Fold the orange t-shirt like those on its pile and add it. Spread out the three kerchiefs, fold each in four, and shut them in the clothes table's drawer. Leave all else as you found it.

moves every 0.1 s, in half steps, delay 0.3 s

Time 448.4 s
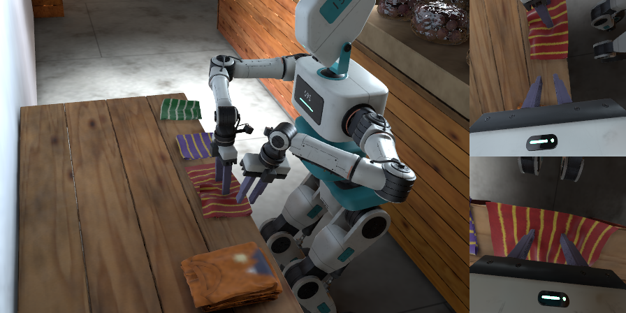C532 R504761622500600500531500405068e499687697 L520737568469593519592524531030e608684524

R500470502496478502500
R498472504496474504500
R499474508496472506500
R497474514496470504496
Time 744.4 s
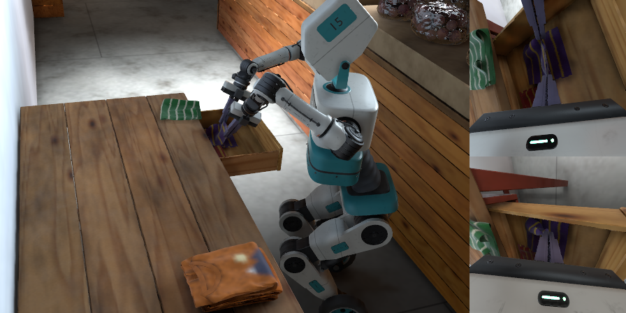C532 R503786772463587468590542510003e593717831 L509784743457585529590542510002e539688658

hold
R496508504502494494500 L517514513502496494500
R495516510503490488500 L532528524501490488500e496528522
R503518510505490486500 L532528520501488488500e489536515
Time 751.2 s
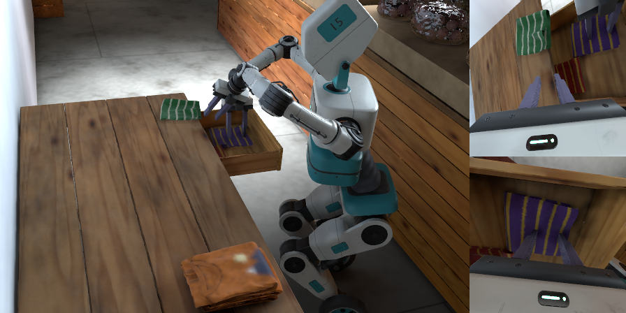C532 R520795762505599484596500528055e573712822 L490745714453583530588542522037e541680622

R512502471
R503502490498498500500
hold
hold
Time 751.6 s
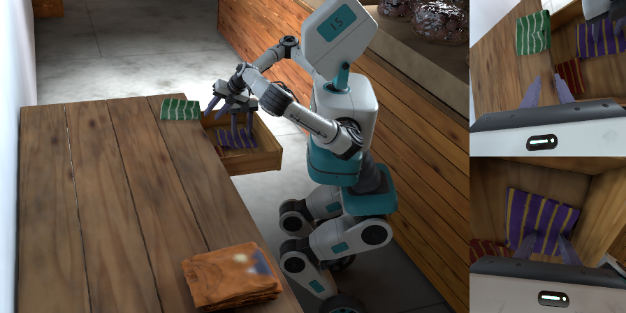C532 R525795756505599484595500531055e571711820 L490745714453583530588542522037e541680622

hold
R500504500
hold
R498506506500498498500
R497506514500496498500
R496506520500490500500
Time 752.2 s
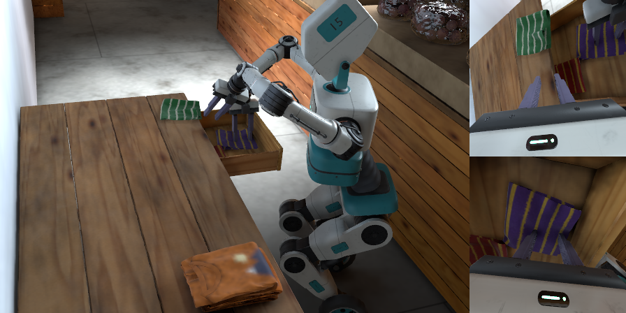C532 R525795755505599484595500531055e571712820 L490745714453583530588542522037e541680622

R496508522500484502500
R497510518500482500500
R499510512500482500500
R502510502
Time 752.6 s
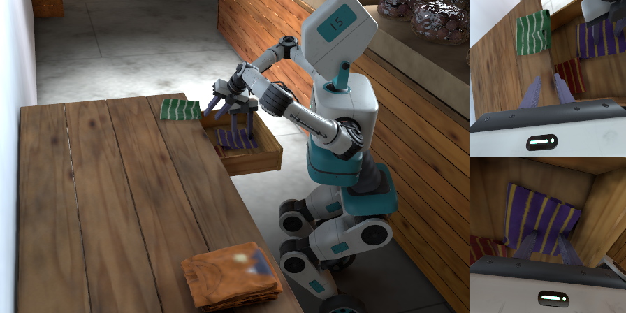C532 R524795758507598484593500536055e572712821 L490745714453583530588542522037e541680622

R505508490
R508508475500498500500
R511504463
R515502457
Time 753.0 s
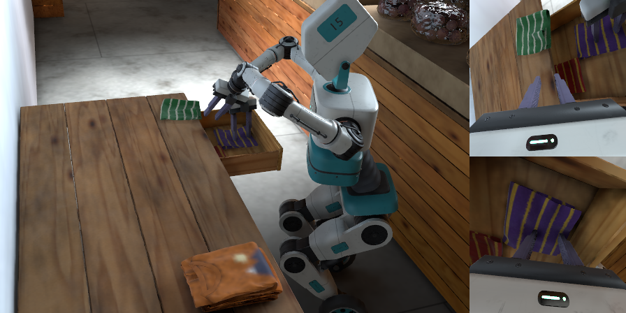C532 R524795759508598484589500545055e571712821 L490745714453583530588542522037e541680622

R515502457
R510502471
hold
hold
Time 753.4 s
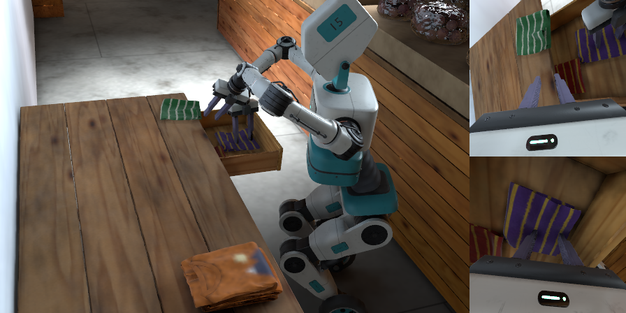C532 R527795751509598485589499546055e567712818 L490745714453583530588542522037e541680622

hold
R504502496
R505504492
R509504483498500502500
R514504471
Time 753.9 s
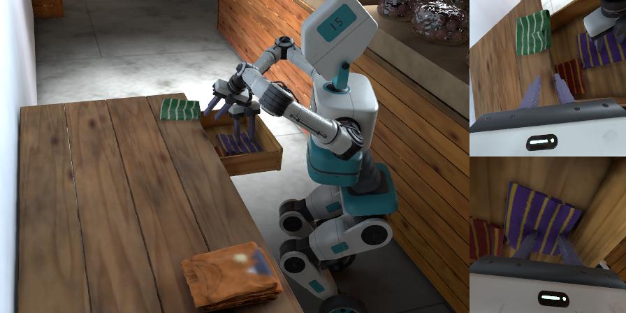C532 R528795749508598485589500546055e566712817 L490745714453583530588542522037e541680622

R517502459
R516502451
R516500449500502500500
R518498448
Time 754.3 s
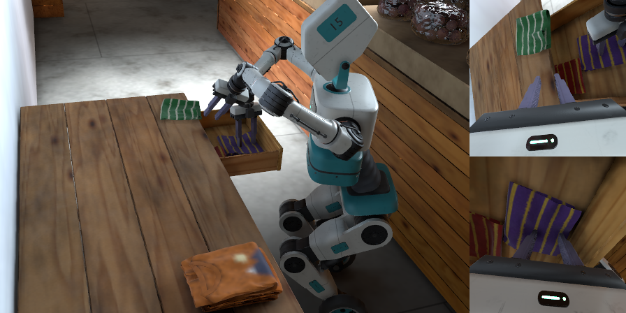C532 R530795745508598484589501546055e565712817 L490745714453583530588542522037e541680622

R516498451498502500500
R512498455498502500500
R511502463
R510504471
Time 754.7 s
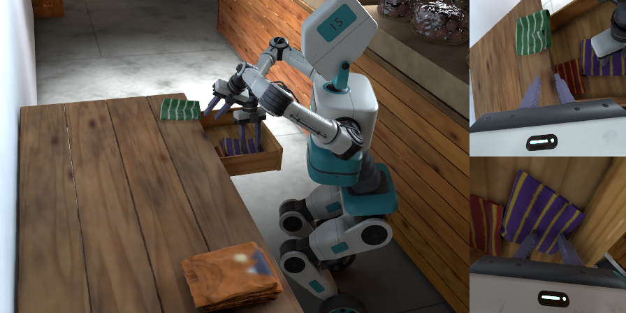C532 R534795733508599485589500545055e558710810 L490745714453583530588542522037e541680622

R505504484
R502502494
R500502498
hold
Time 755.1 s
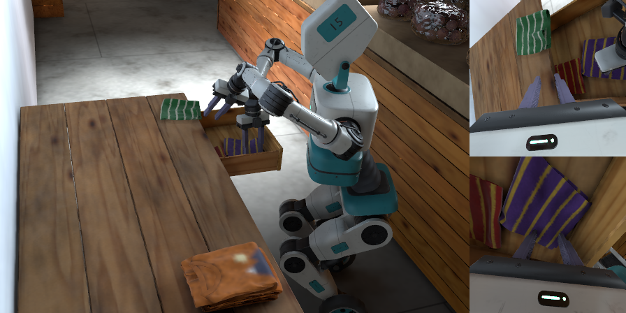C532 R536795726508598484590500544055e554710806 L490745714453583530588542522037e541680622

hold
R500488500500502500497
R496474502500504500490
R484468505500512500500 L500500500
R475470508500522500500
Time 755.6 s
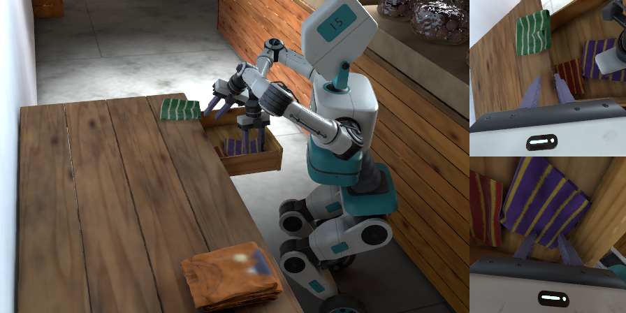C532 R536794725508598484590500544055e554710806 L490745714453583530588542522037e541680622

R465482511500528500492
R459494511500530500500
R465508509500526500500
R476520504500520500500
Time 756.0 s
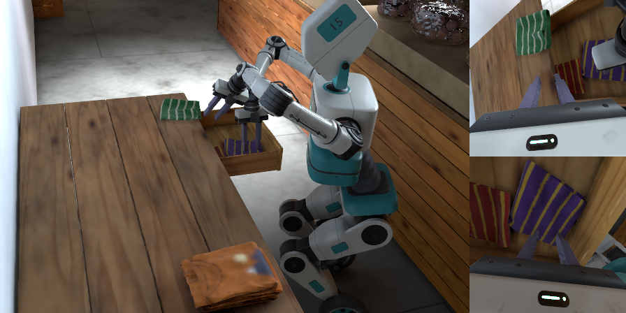C532 R532789727505598483594501533041e555708807 L490745714453583530588542522037e541680622

R488526501
R496526500500504500500e496504496
R500520500
R500512500
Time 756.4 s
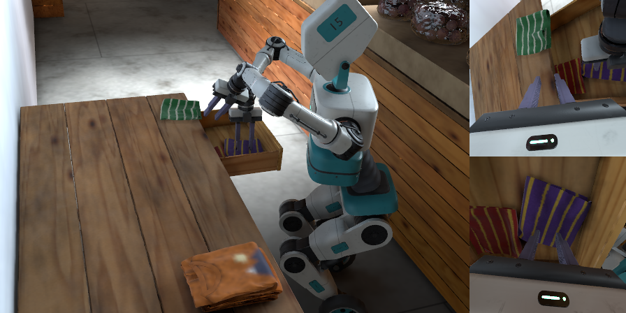C532 R526792728503598482599500516042e555709807 L490745714453583530588542522037e541680622

R500508500
hold
hold
hold
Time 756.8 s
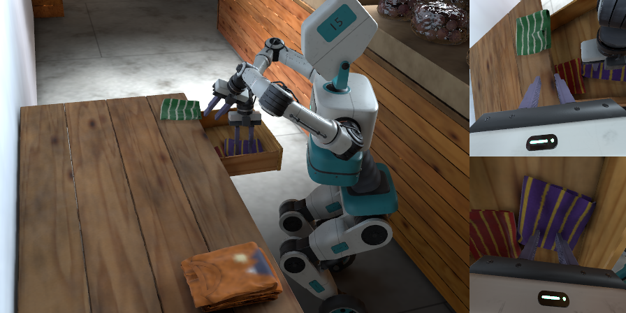C532 R526795728503598482599500515042e554710806 L490745714453583530588542522037e541680622

R500502502502498500500
R500504502
R500504500
hold
R500504500
hold
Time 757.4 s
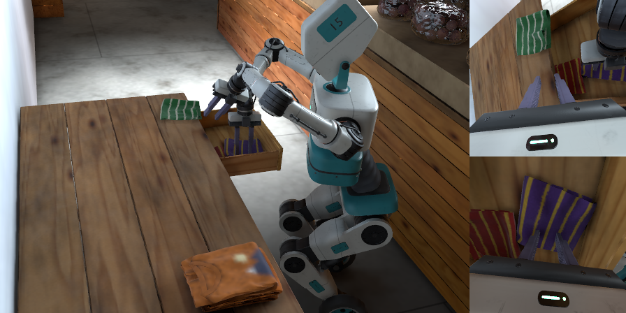C532 R525796728503599483599500516042e554710806 L490745714453583530588542522037e541680622

hold
R502506498500496500500
R506506494500492500500
R511506491500486500500
R515506489498482498500
R519506488498482498500
R519506488500482500500
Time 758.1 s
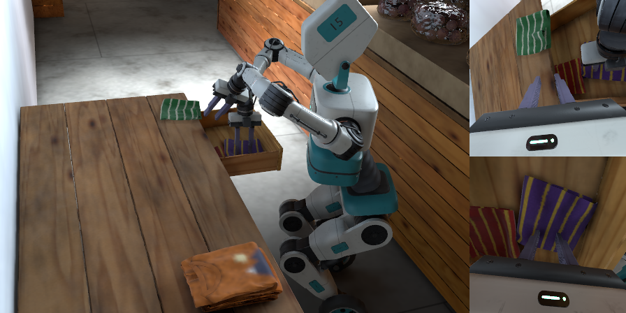C532 R526796728503599483598500520041e554710805 L490745714453583530588542522037e541680622

R521506488500482500500
R521506488500482498500
R523506488500480498500
R523506486500480498500
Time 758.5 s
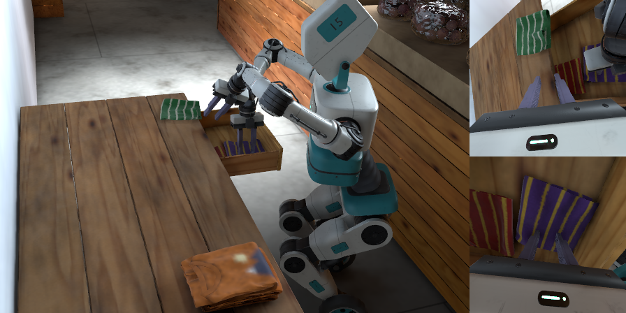C532 R530796725505599484594501535041e552710804 L490745714453583530588542522037e541680622

R521506484500486498500
R517506485498490498500
R513506487
R509506487
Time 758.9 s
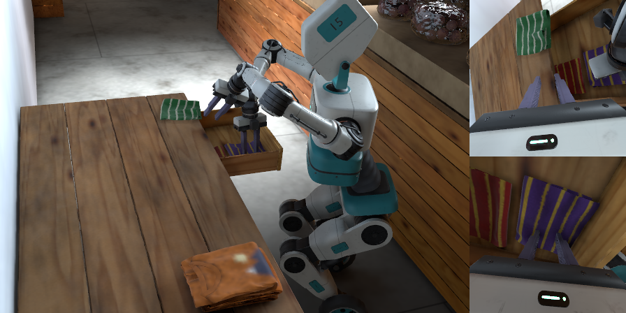C532 R534796722508599485589500546042e551710802 L490745714453583530588542522037e541680622

hold
hold
R502506498500500500500
hold
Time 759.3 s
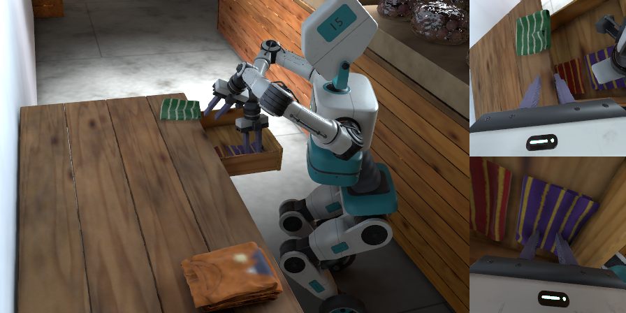C532 R535796720508598485587500549042e550711801 L490745714453583530588542522037e541680622

hold
R498508498 L492498497
R494508496498500498500 L485498493
R492508495 L483498493
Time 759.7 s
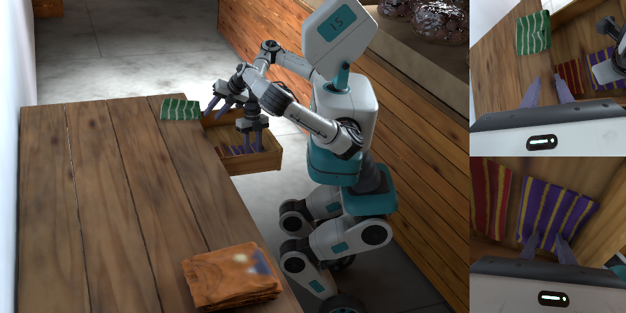C532 R535796720508599485587500548042e550710800 L490745714453583530588542522037e541680622

R490508497500502498500 L484498495
R490508497 L486498495
R490506497500502500500 L488500497
R494498498 L494500498
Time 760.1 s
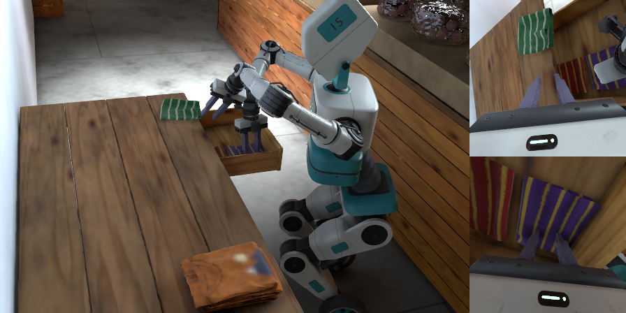C532 R534796720509598485588500548041e549711800 L487745713453583530588542522037e541681621

R498488498
R500486498 L500500500500500502500
hold
L500500500
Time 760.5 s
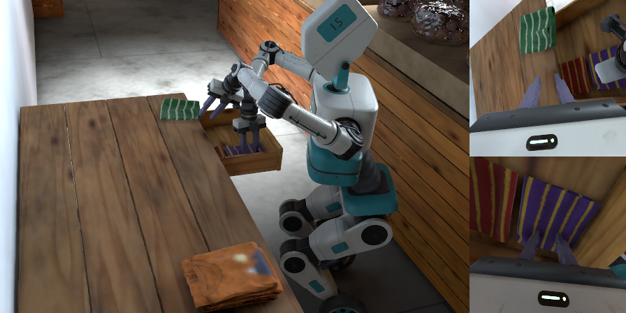C532 R532795719509598485588499547042e549711799 L486745712453583530588542522037e540681621

hold
R500498504500502500500
R497482518500506500500e515484517
R495464537498508500500
R490456547498510502500
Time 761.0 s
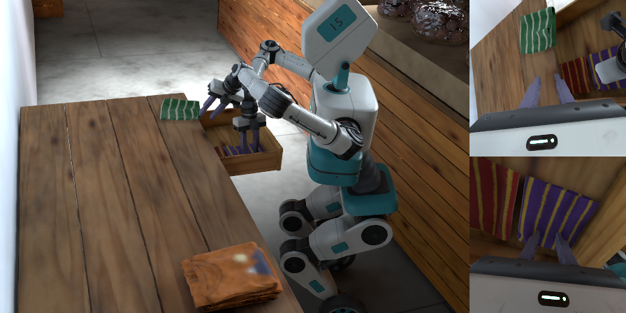C532 R532793719509598485588500547042e549710799 L486745712452583530588542522037e540681621

R484456551498512504500 L500500500500502500500
R472456556495514510500 L500500502500502502500
R465458563493514517500 L500500506500502504497
R457458570491514519500 L501500512498502504497
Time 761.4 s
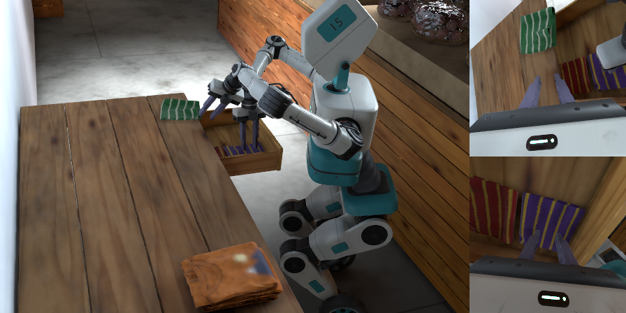C532 R530785729505598483592502540042e557706808 L486745712453583530588543522037e540681621

R452458572491514519500 L501502514498502504500
R450458572491514519500 L499502516498502506500
R447458570491512519503e559506533 L500504520499502508500
R443456569492510523500 L500504528499502512500
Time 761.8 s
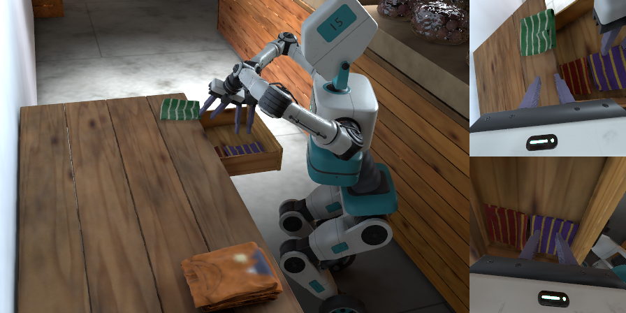C532 R521775743490597476594517529042e572708820 L486745714451582530587545520035e540681622

R439454567494508525500 L499506538497504516500
R437452565494506527500 L498508550495504518500
R435452563492506527500 L497510558495504518497
R436456559492506527500 L497510560495504518500
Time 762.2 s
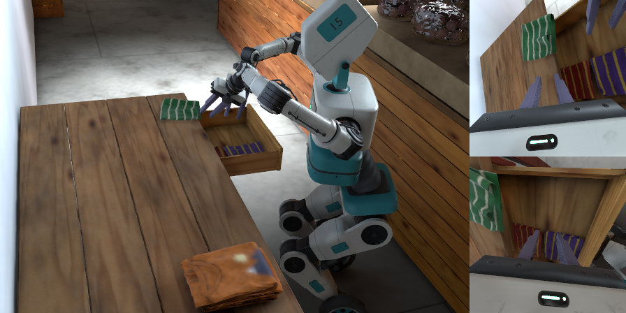C532 R510767757475592471592532521045e582709826 L486745719445578530584552518034e540680626

R438462553494506527500 L497512560495506518500e507498568
R439468543494506529500 L499514558496504520500e509502567
R441476535494504529500 L501514558498504520500e507508566
R442480527494502527500 L500518556498502520500
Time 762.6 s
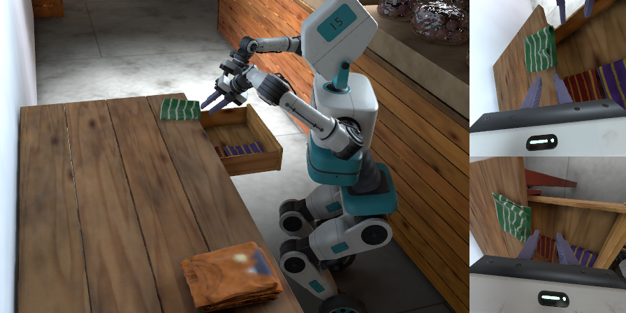C532 R496756770456584468585550515045e589712829 L485748732436571529576563513031e540679639

R445482518494500525500 L500518552497502518500
R465490509497500516500 L501512532499502512500
hold
hold
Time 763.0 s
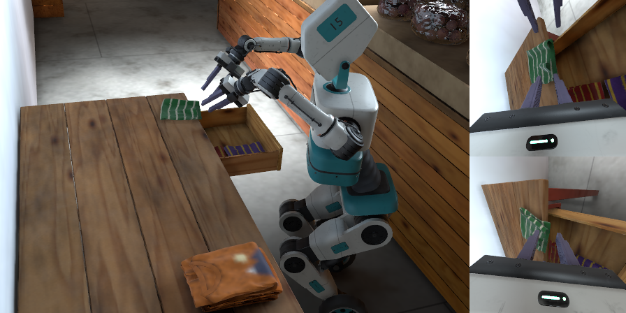C532 R483751777440572465574567510045e592714830 L485751745427562528566574510031e542681654

hold
hold
hold
R492520477492490501517 L496514506505500492519
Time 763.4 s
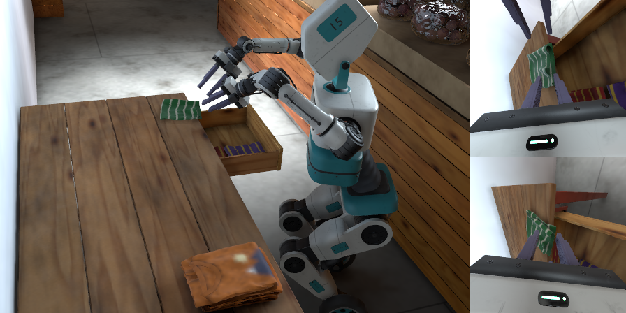C532 R480750777436568465570570510045e592715830 L485752747425559529564577509031e542683659

R486540455488482499527 L491528511511500483531
R485546459492486499500 L485536509511504487500
R486538473496494500527e479502494 L485534507508506495540
R481532483e477496492 L482528503504506500531
R473526488 L478522500504504502513
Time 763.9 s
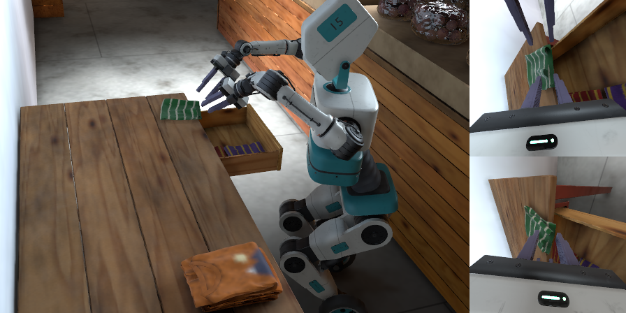C532 R478756771440567456570571512061e588717829 L483756749429563532569571513032e539687657

R467518491 L474514496
R461510493 L474510498
R461502495 L472508496
R465498495500500500480 L474506496
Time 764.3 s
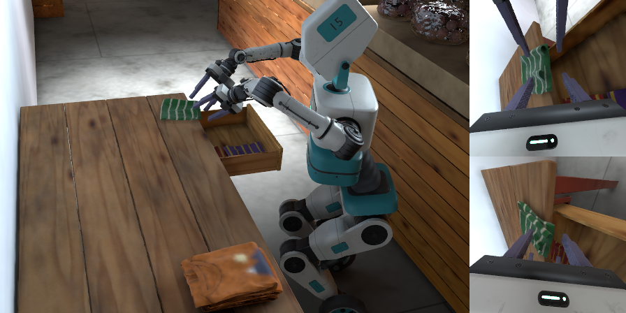C532 R473762768440566454569571512077e582716827 L479762749431562537570571513076e537691656

R484498497 L484502495
R504496500500502500462 L494498498
R514492503
R514492505500500500460
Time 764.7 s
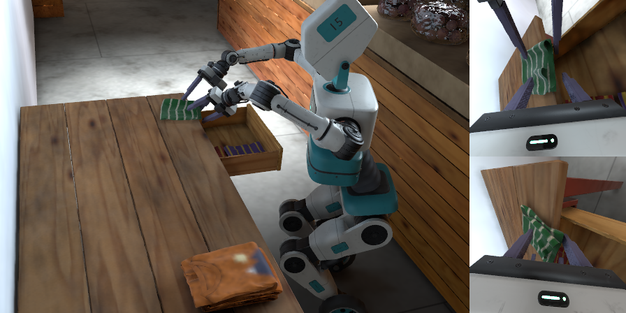C532 R466763766441566454570571512077e576716824 L473763748431562537570571513076e535693655

R512496503500500500462
R510496501500500500462
R508496499
R508498499
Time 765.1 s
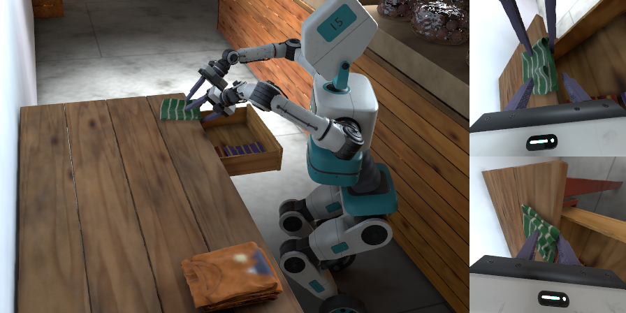C532 R468762767440566454570571512027e579716825 L473763748431562537570571513076e535693655

hold
hold
hold
hold
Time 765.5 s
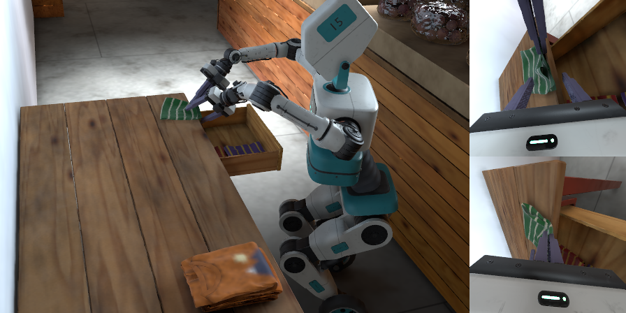C532 R470761767440566455570571512003e580716826 L473763748431562537570571513076e536693655

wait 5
L500506500500500500490
L502512500498500500481
L504516502
L504514502500500500490
L504512502
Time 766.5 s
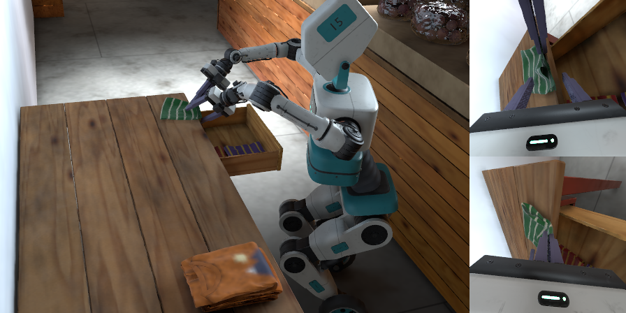C532 R470761767440566454570571512003e580716826 L473764748431562537570571513074e535694656

L504508500e502498506
L506504498
L511500491
L515498487
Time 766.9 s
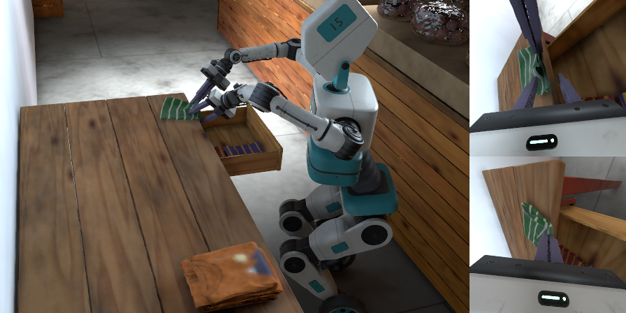C532 R470761767440566454570571512003e580716826 L474767748431562537570571512054e535694656

L519500486
L521500486
L519500488
L511500493
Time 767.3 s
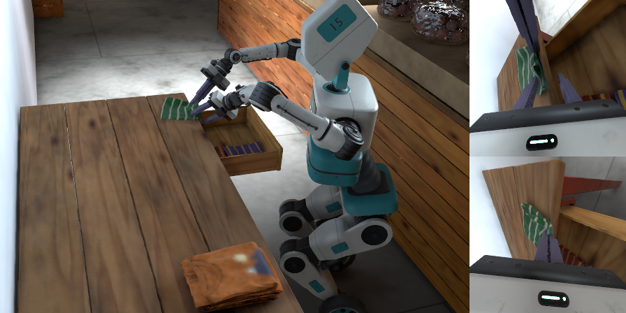C532 R470761767440566454570571512003e580716826 L477767746431562537570571512054e536693654

hold
hold
L496492500500500498508
L490486501500498498514
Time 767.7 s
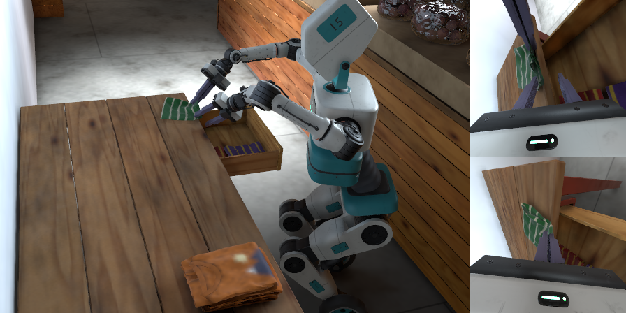C532 R470761767440566454570571512003e580716826 L480767744430562537569571512054e536691653

L478488504500498500500
L472498506
L474510506
L482518503
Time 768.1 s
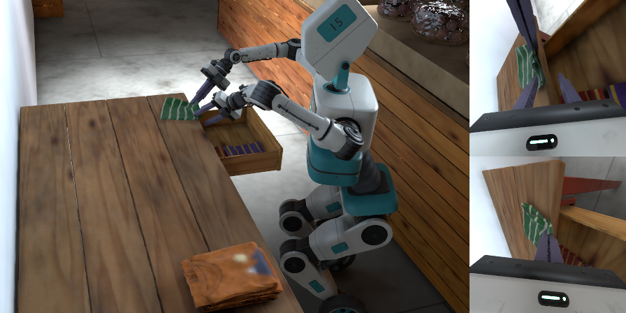C532 R470761767440566455570571512003e580716826 L478765745431562536570570513068e536691653

L490518501
L496516500
hold
L502504500500500500496
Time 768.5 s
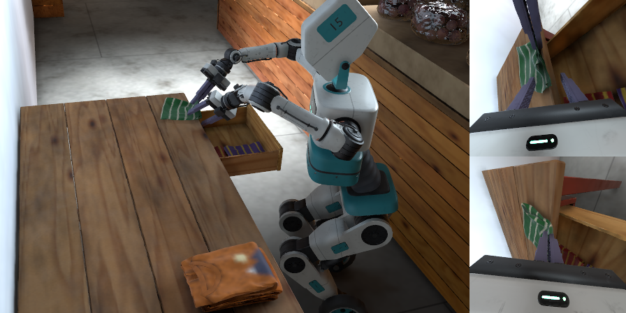C532 R470761767440566455570571512003e580716826 L473767745431562536570570513068e535694654

L506502498
L510502495500500498494
L516500495e504488496
L518500495e504488496
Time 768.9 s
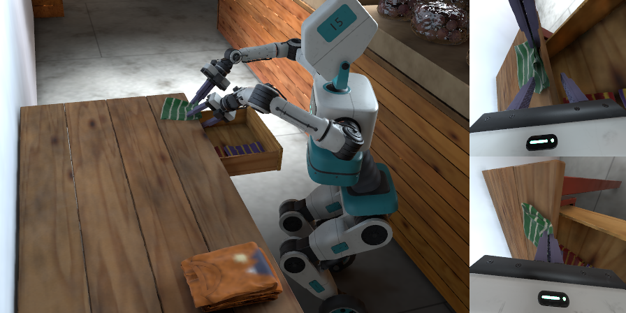C532 R470761767440566455570571512003e580716826 L473768745430562536569571513068e535695654

L520504494e504490496
L517502493
R500500500 L516502495
L512502497
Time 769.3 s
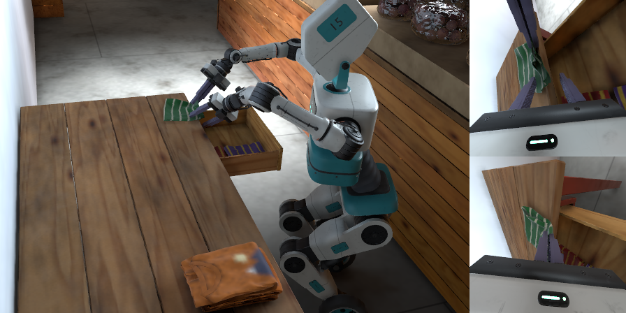C532 R470761767440566454570571512003e580716826 L476768745430562536570571513063e535693654

L506502498500500500497
hold
L500502500
hold
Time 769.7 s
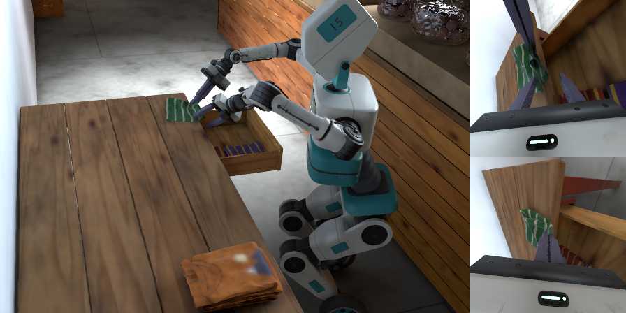C532 R470761767440566454570571512003e580716826 L479768743430562536570571513062e535692653

hold
hold
hold
L498498502
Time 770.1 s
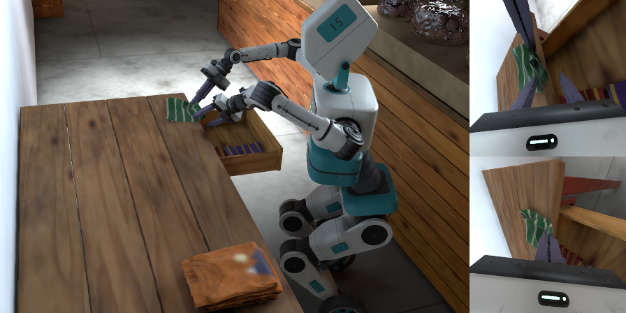C532 R470761767440566454570571512003e580716826 L479768743430562536569571513060e535692653

L494494502500502498500
L486490503
L480488504500500500491
L482492505
L488494505500500500480
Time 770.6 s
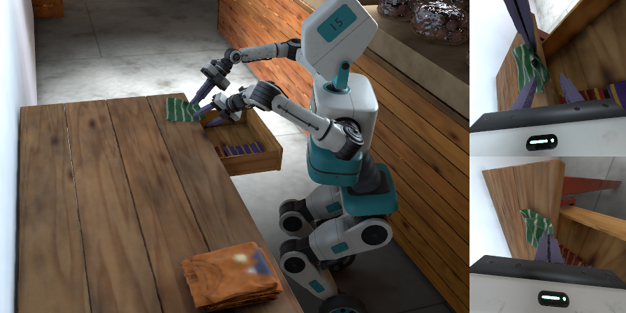C532 R470761767440566454570571512003e580716826 L478767744431562537570570512060e535692652

L496494502
L504492500500500500491
L506490500
L504488500500500500490
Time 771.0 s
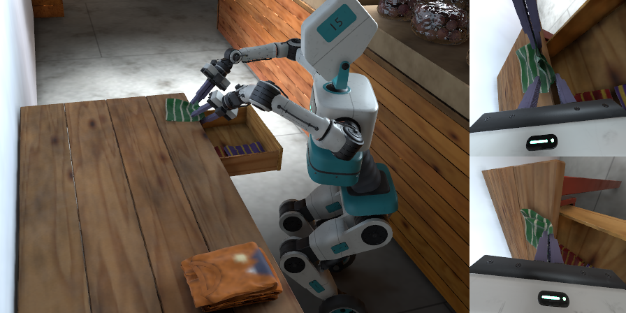C532 R470761767440566454570571512003e580716826 L475765745431562537570570512040e536692653

L500488500500500500488
L496486500500500500490
L492486499500500500481
L484482497
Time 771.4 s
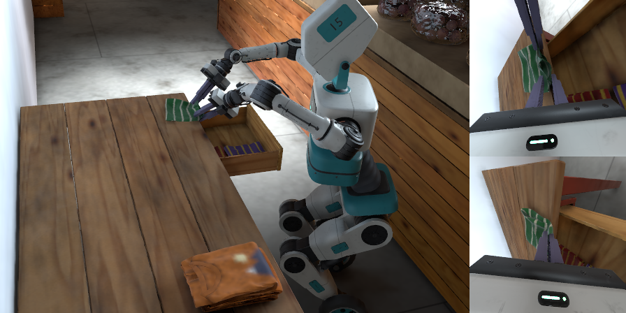C532 R470761767440566454570571512003e580716826 L477763745431562537570570512019e536691652

L488494495
hold
hold
hold
